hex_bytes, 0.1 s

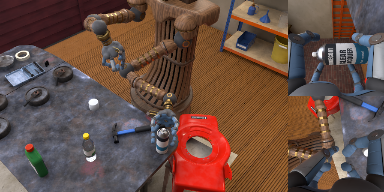R -131 1040 1285, 37 93 -4, -92 37 10, 15, tips 0 0 178, 34 0 132, 0 34 132, -34 0 132. L 108 1222 907, -20 3 -98, -69 71 16, 132, tips 0 76 179, 75 0 179, 0 -76 179, -75 0 179. Camera 2064, 0 71 71, 100 0 0

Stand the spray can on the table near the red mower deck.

800800800800800800EB98008008008008008008008008008008008008187E771E800800800527800800800800800800800800800800800800
